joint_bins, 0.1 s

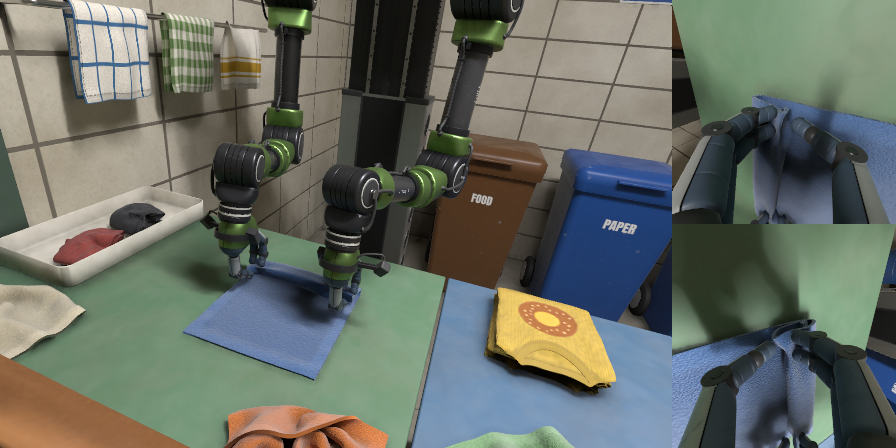R joints -15 1 102 -4 -89 -165, 418 -119 832, -44 0 -90, -90 0 44, 16, tips 0 -17 146, 12 16 147, -12 16 147. L joints -19 2 101 -5 -89 -161, 417 93 831, -43 0 -90, 90 0 -43, 16, tips 0 17 145, 12 -16 146, -12 -16 146. Torso joints 656. Base. Camera 1011 264 1273, -86 -29 -43, -36 93 8

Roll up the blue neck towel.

128 128 128 128 128 128 31 128 130 128 128 128 128 128 128 128 128 128 128 128 128 128 32 128 128 128 128 128 128 128 128 128 128 128 128 128
